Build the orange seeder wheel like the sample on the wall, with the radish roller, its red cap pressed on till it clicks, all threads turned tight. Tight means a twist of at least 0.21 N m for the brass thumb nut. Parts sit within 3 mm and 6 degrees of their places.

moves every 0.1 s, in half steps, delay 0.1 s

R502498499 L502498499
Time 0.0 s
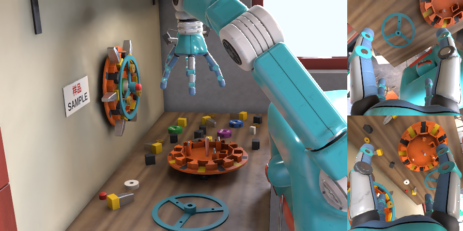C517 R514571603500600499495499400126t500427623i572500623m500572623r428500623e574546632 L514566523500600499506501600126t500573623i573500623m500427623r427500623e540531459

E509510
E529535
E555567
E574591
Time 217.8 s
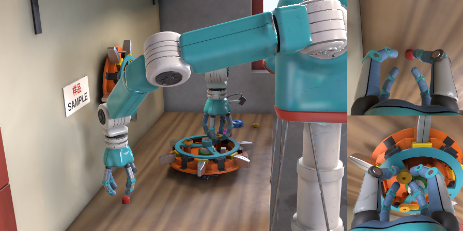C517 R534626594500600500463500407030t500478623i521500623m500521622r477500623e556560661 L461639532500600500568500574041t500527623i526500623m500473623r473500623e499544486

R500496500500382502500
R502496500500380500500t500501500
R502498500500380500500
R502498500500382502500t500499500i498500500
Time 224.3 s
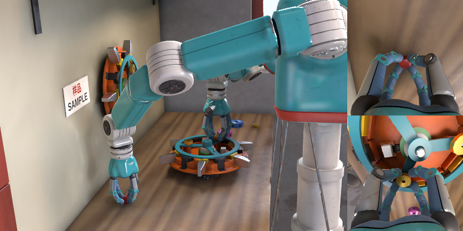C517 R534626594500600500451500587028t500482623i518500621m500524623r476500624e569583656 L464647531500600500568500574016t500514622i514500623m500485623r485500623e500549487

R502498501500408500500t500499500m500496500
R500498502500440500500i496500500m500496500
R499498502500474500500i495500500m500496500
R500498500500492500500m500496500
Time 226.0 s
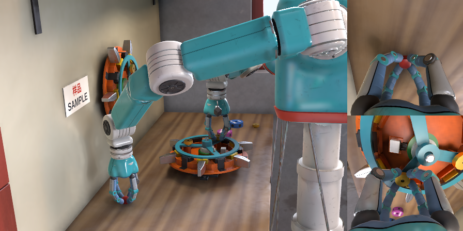C517 R534626594500600500429500571022t500481623i513500623m500517623r475500624e567578658 L464647531500600500568500574016t500514622i514500623m500485623r485500623e500549487

R502498501500394500500t500497500
R502498501500394502500r501500500
R502498500500392502500r503500500
R502498501500392500500
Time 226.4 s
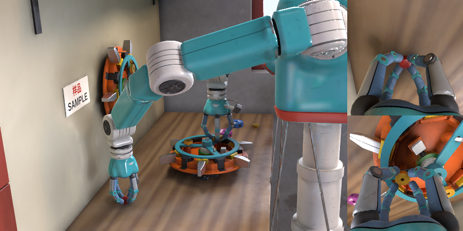C517 R534626594500600500400500491029t500477623i516500623m500520623r473500624e561569661 L464647531500600500568500574016t500514622i514500623m500485623r485500623e500549487

R500496502500394500500t500501500
R500496502500394500500t500502499i499500499
R502498500500394502500
R502498500500394502500
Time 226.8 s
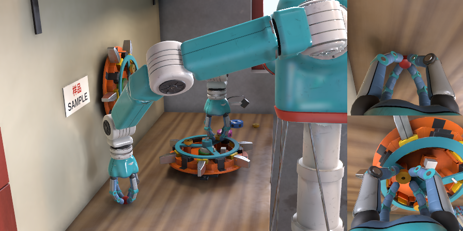C517 R534626594500600500430500429030t500477623i518500623m500520623r475500624e558563661 L464647531500600500568500574016t500514622i514500623m500485623r485500623e500549487

R500498502500394500500i497500498
R500498502500392500500i496500498
R500498502500392502500t500499500i499500499m500496500r506500499
R500498502500394502500t500498501i500500501m500495500r507500499
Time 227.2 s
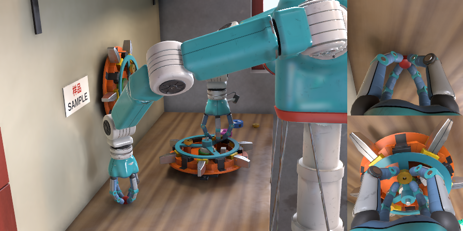C517 R534626594500600500501500400029t500478622i520500623m500520623r475500624e554556661 L464647531500600500568500574016t500514622i514500623m500485623r485500623e500549487

R498498500500400502500m500495500
R498496500500434500500i499500500m500499500r505500500
R500496500500470500500r505500500
Rm500499499r505500500
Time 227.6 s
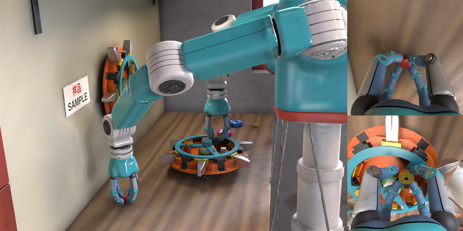C517 R534626594500600500563500422029t500476623i522500624m500518624r482500623e551551660 L464647531500600500568500574016t500514622i514500623m500485623r485500623e500549487

R502498500500506500500r505500500
R502498500500546500500t500504499i492500497m500492497r506500498e504508501
R502498500500588500500t500514494i478500489m500479489r519500489
R502498500500608500500t500521489i468500480m500469479r529500479
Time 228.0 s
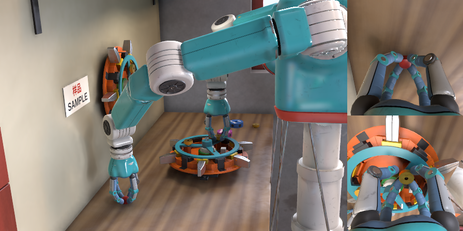C517 R534626594500600500555500416028t500476623i522500624m500518624r485500624e551551661 L464647531500600500568500574016t500514622i514500623m500485623r485500623e500549487

R502496500500612500500t500520489i465500476m500467476r532500475
R501496498500614500500t500518489
R501496498500614498500
R501496496500612498500
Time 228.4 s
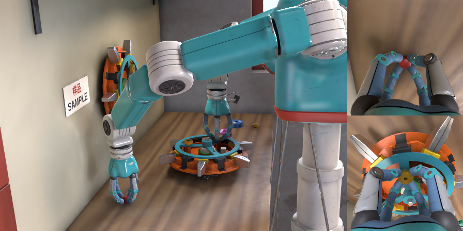C517 R534626594500600500476500403020t500482621i519500623m500515622r487500623e555558662 L464647531500600500568500574016t500514622i514500623m500485623r485500623e500549487

R503496495500612500500e516530496
R502494493498612500500
R500494492498604500500
R500494492498566500500
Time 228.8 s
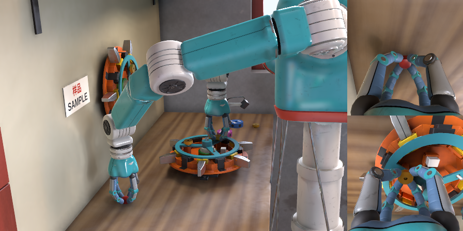C517 R534627595500600501412500453019t500482621i519500623m500515622r486500623e560565662 L464647531500600500568500574016t500514622i514500623m500485623r485500623e500549487

hold
hold
R500494490498500500500
hold
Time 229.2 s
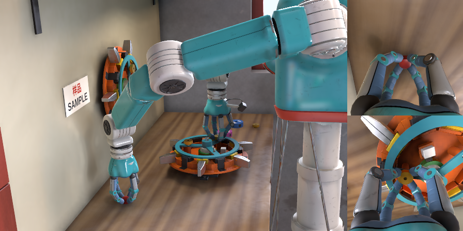C517 R534627595500600501402500481019t500482621i519500623m500515622r486500623e562568661 L464647531500600500568500574016t500514622i514500623m500485623r485500623e500549487

hold
R500494490498540500500
R500494490498582500500
R497494488498598500500
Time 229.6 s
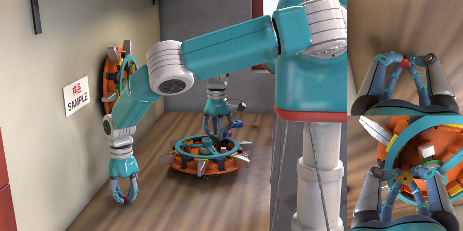C517 R534627595501600501400501493019t500482621i519500623m500515622r486500623e562569661 L464647531500600500568500574016t500514622i514500623m500485623r485500623e500549487

R497494488498600500500e515534486
R495494489499600502500e515532486
R495494489499600502500
R493494489499602502500
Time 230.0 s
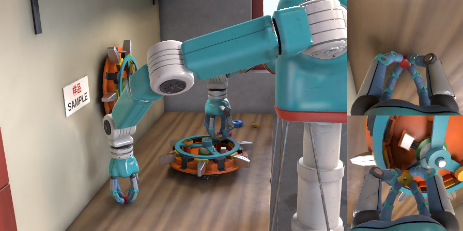C517 R535627595501600501421500562019t500482621i518500623m500515622r486500623e567577659 L464647531500600500568500574016t500514622i514500623m500485623r485500623e500549487

R491494490497602503500
R491494490497602503500
R489494490499596502500t500513493i475500485m499475484r526500483e518534473
R489494490499564502500t500504498i491500496m500490496r510500496e508520482
